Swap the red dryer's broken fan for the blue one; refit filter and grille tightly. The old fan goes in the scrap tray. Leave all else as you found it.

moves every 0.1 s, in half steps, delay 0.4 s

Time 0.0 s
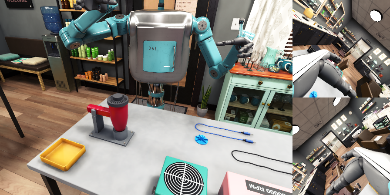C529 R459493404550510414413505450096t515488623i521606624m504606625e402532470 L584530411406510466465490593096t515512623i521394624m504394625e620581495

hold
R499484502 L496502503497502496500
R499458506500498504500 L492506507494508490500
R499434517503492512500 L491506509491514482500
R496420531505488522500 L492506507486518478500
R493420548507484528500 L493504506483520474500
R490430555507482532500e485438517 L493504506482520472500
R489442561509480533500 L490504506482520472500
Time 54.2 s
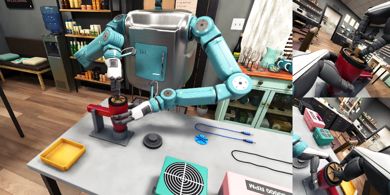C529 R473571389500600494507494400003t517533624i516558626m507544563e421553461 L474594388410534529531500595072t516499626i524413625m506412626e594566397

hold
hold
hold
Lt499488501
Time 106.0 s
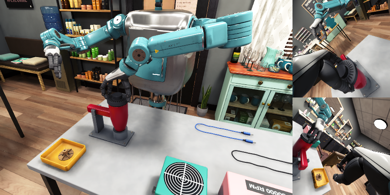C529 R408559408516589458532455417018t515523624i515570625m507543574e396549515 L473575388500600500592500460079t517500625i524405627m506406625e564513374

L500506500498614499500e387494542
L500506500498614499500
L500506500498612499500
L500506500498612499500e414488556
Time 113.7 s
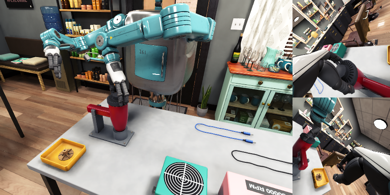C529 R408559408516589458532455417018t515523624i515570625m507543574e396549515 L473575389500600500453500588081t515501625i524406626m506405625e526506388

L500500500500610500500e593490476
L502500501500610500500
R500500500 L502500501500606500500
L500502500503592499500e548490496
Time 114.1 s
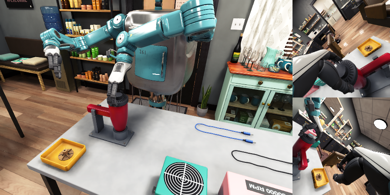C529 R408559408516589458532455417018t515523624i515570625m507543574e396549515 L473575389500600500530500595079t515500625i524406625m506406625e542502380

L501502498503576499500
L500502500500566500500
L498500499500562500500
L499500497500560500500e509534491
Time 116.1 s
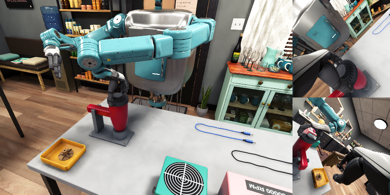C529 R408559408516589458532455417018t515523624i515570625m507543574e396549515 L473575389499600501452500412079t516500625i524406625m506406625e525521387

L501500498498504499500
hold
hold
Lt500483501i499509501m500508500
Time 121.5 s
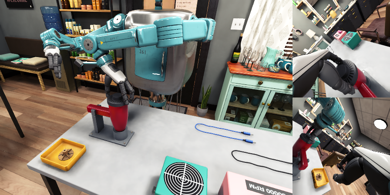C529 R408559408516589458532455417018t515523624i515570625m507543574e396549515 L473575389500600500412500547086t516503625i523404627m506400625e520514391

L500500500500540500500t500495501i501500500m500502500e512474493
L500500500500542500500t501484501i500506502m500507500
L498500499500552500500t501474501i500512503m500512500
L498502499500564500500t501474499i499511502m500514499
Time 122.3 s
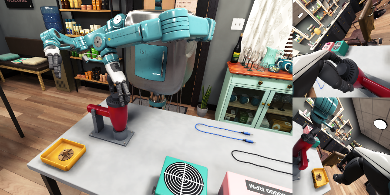C529 R408559408516589458532455417018t515523624i515570625m507543574e396549515 L473575389500600500442500582079t515497625i524402627m506405625e524509389

L497500501500572500500
L497500501502572501500
L497502501502572501500
L495502502502572501500e558492481
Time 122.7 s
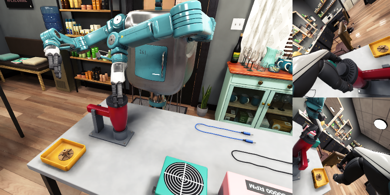C529 R408559408516589458532455417018t515523624i515570625m507543574e396549515 L474576389500600500491500600078t514497625i523402627m505405625e532505384

L496502503502572501500
L496502503502572501500
L497502501502572501500e555496491
L497502501503572499500t505476500
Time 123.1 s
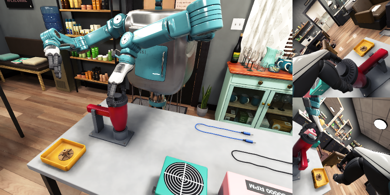C529 R408559408516589458532455417018t515523624i515570625m507543574e396549515 L474576389500600500542500591078t513497625i523402627m505405625e543502379

L496502503503574499500
L496504503503572499500
L498504504503568499500e512484503
L498504504501562498500
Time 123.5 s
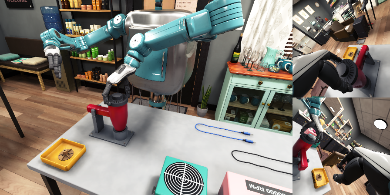C529 R408559408516589458532455417018t515523624i515570625m507543574e396549515 L474576389500600499582501558078t513497625i523403627m505406625e556501377

L497504501501558498500
L496502500501558498500e502540490
L496504500502560496500t501475499i500508501m502514499e509574485
L499504502504564497500
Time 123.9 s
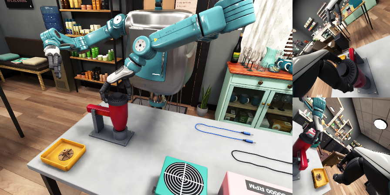C529 R408559408516589458532455417018t515523624i515570625m507543574e396549515 L474575389499600499599501511078t515498625i523403627m505407625e563499376

L499502502504568497500
L501502503501572498500
L501502503501574498500
L501502503500574500500
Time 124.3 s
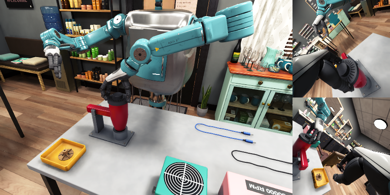C529 R408559408516589458532455417018t515523624i515570625m507543574e396549515 L473576389500600499595500468078t516498625i523403627m506407625e564505375

L502502501500574500500e438518510
L502502501500572500500
L502502501501572498500
L502502501501572498500
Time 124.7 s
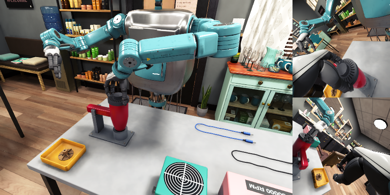C529 R408559408516589458532455417018t515523624i515570625m507543574e396549515 L473576389500600500567500426078t515497625i524403627m506406625e558517374

L502502501500572500500e425500529
L502502501500572500500
L503500499498574499500e432488536
L500500500498574499500
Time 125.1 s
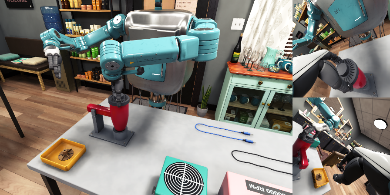C529 R408559408516589458532455417018t515523624i515570625m507543574e396549515 L473576389500600500521500402078t514497625i524403627m506406625e545520377

L501500498498574499500
L503500499500572500500t498475499m501515499
L503502499501570498500t493475499
L503500499500478500500t484474499m504511499e514500489
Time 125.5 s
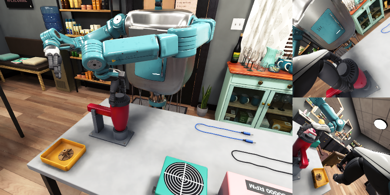C529 R408559408516589458532455417018t515523624i515570625m507543574e396549515 L473576389500600500469500405078t516498625i523403627m506406625e530520384

Lt479474498i504508502
hold
Lt496476499m502513499
hold
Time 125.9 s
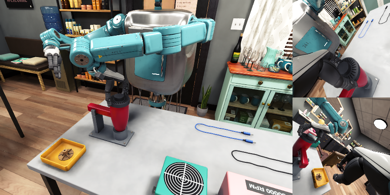C529 R408559408516589458532455417018t515523624i515570625m507543574e396549515 L472576390500600501433500426076t527498625i520403627m503411625e519520391

L499500502500500500500
hold
hold
Lt498476499i499507501
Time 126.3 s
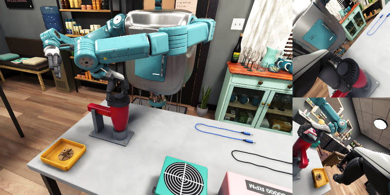C529 R408559408516589458532455417018t515523624i515570625m507543574e396549515 L473576389499600501451500413077t513497625i524403627m506408625e524520388

L500500500500500500500
hold
hold
hold
L503500499t499482500i499505501m501510499
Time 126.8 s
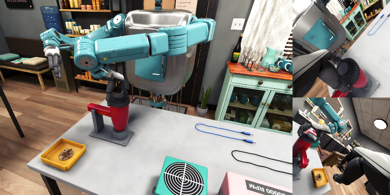C529 R408559408516589458532455417018t515523624i515570625m507543574e396549515 L473576389500600501452501413077t514497625i524403627m506408625e523520388

L504500500497504501500t499494500i500502500m500503500
L505498498t500501500i500499500m500499500
L505498498500500500500t500501500i500499500m500499500
L505498498500496500500t500501500i500498500m501498500
L504498497500492500500t500501500i500498499m501497500
L502498496500470500500t501506500i500497499m501492500
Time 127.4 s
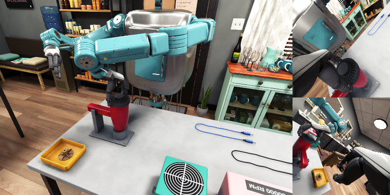C529 R408559408516589458532455417018t515523624i515570625m507543574e396549515 L473576389499600501451500413078t514498625i524403627m506408625e524520388

L501500498500448500500t502510499i500495499m501488500
L503502499500436500500i500493498m500492500
L500502500500438500500i500494498e558498470
L500500500500460500500t501501500
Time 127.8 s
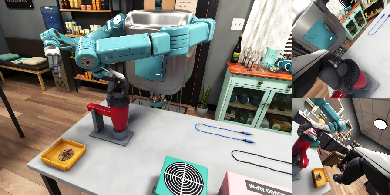C529 R408559408516589458532455417018t515523624i515570625m507543574e396549515 L473576389499600500453500411083t513501625i524402627m506405625e525520387

Li499500500
Li500499500
hold
hold
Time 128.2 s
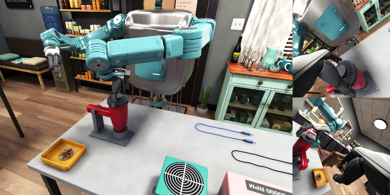C529 R408559408516589458532455417018t515523624i515570625m507543574e396549515 L474576389499600500492500400096t514510624i524396625m506395625e535520381

Lt500496501i500503501m500502500
L499502502t500493501i500506501m500505500
L497502501
Lt500496500m500505500
Lt500497500i500502500m500505500
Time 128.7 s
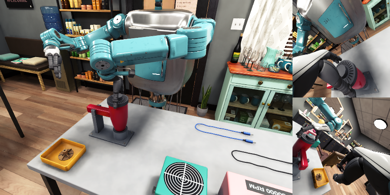C529 R408559408516589458532455417018t515523624i515570625m507543574e396549515 L474576389499600500499500400096t515510624i524396625m506395625e537520380

Lt500497500i500503500m500505500
Lt500496500m500505500
Lt500501500m500505500
Lt500495501m500503500
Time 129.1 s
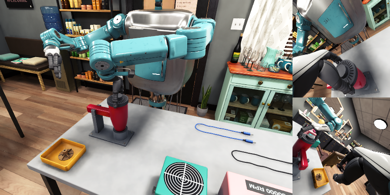C529 R408559408516589458532455417018t515523624i515570625m507543574e396549515 L473576389499600500499500400087t515503625i524402626m506400625e537520381

Lt500481501i500507501m500508500
Lt501467499i499513501m500514499
Lt501465498i499515501m500516499
Li499516501m500517498
L500500500500506500500
L500500500500516500500t502467497
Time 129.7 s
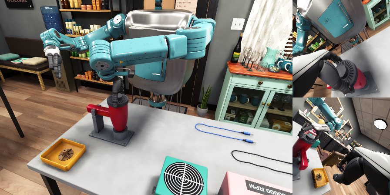C529 R408559408516589458532455417018t515523624i515570625m507543574e396549515 L473576389499600500499500400080t515500625i524405626m506405625e537520381

L500500500500524500500
L499500502500528500500
L502500501500530500500t496467497
L502500501500530500500
L504500502500526500500t489467497m503515499
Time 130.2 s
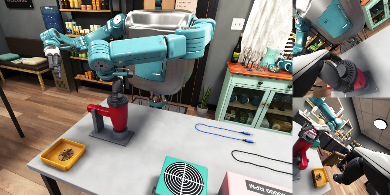C529 R408559408516589458532455417018t515523624i515570625m507543574e396549515 L473576389499600500494500400079t517499625i523405626m506406625e535520381

L502500501500492500500t485467497i502517501
Lt482467497
Lt482466496
hold
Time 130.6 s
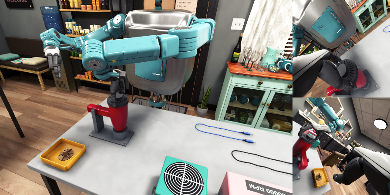C529 R408559408516589458532455417018t515523624i515570625m507543574e396549515 L473576388499600500477500403077t525498625i521405626m503407625e530521384

hold
Lt493483500i501508501m502508500
L501500503500504500500t500499500i500499500m500500501
Lt500501500m500499500
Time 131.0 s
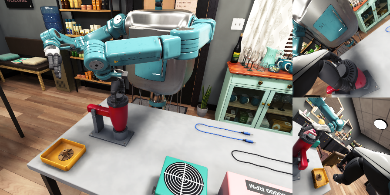C529 R408559408516589458532455417018t515523624i515570625m507543574e396549515 L473576388499600500483500401078t521499625i523405626m504407625e532521383

L500498500t499501500i500498500m500498500
L500498500498502499500t499501500i500498500m500498499
Lt499502501i500497501m500497500
L500498500500498500500t497508499i500494499m501491500
L500496500t495508499i500494499m502492500
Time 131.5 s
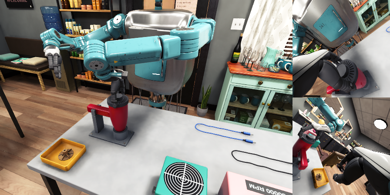C529 R408559408516589458532455417018t515523624i515570625m507543574e396549515 L473576389499600500483500401081t522501625i523404626m504406626e532521383

L500480500500494500500i501496499
L501464498500488500500t496503499
L509452495500478500500e532470484
L520448494500470500500
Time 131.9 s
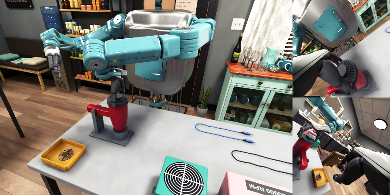C529 R408559408516589458532455417018t515523624i515570625m507543574e396549515 L473576389500600500483500401089t521505625i523400626m504401625e532521383

L539454488500464500500m501500500
L554464484500462500500
L562472481503462499500
L562476481503464499500e590486483
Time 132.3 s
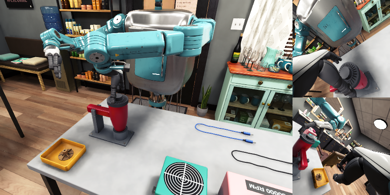C529 R408559408516589458532455417018t515523624i515570625m507543574e396549515 L473569388499600500492500400096t516510624i524396625m506396625e535518381

L557482483501466498500e587488490
L552486485501470498500e575486496
L542490487500480500500e558494499
L532490489500488500500e538494500
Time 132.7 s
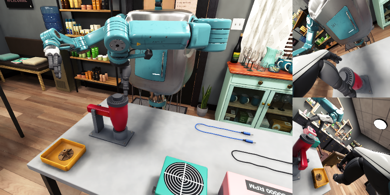C529 R408559408516589458532455417018t515523624i515570625m507543574e396549515 L483561385500600499518499402096t515511623i524396625m507396625e553513375

L519496493
hold
hold
hold
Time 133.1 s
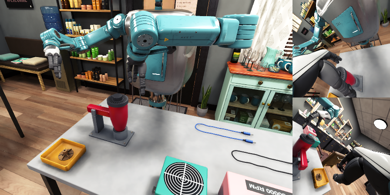C529 R408559408516589458532455417018t515523624i515570625m507543574e396549515 L494558382500600499538499408096t515511623i524396625m507396625e568511374

hold
hold
hold
hold
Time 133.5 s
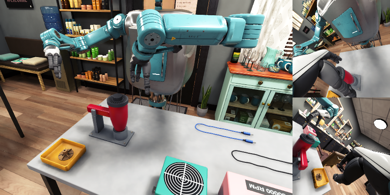C529 R408559408516589458532455417018t515523624i515570625m507543574e396549515 L497557381500600500541500409096t515511623i524396625m507396625e571511374

hold
hold
hold
hold
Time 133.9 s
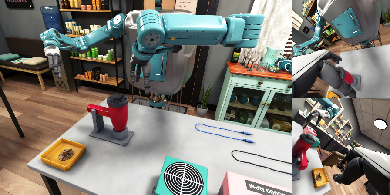C529 R408559408516589458532455417018t515523624i515570625m507543574e396549515 L497557381500600500540500409096t515511623i524396625m507396625e571511374

hold
hold
hold
hold
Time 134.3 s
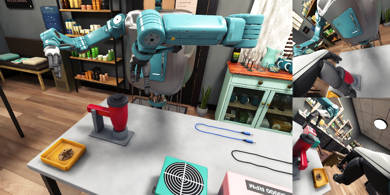C529 R408559408516589458532455417018t515523624i515570625m507543574e396549515 L497557381500600500540500409096t515511623i524396625m507396625e571511374

done
